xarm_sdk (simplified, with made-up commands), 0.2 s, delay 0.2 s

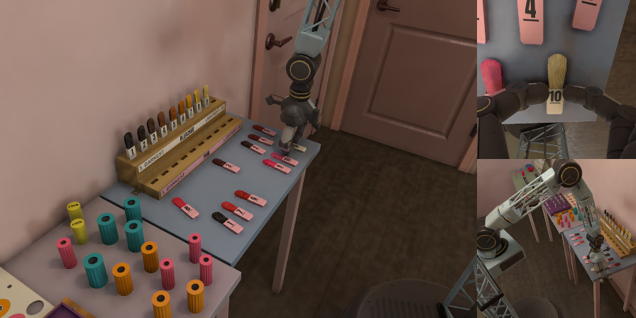R 567 -278 808, -2 -7 -100, -34 -94 7, 16, tips 0 -21 158, 30 123 158, 0 18 160, -30 123 158. Camera 582 703 1464, 13 -79 -60, -98 -19 5
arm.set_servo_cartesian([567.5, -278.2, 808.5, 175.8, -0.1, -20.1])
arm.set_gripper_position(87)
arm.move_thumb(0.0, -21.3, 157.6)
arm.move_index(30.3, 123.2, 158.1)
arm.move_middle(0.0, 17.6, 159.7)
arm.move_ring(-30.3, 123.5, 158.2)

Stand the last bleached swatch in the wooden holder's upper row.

arm.set_servo_cartesian([566.7, -278.1, 814.5, 174.5, -1.1, -19.9])
arm.set_gripper_position(2)
arm.move_thumb(0.0, -16.5, 155.5)
arm.move_index(30.3, 110.3, 168.1)
arm.move_middle(0.0, 10.3, 156.6)
arm.move_ring(-30.3, 111.3, 167.7)
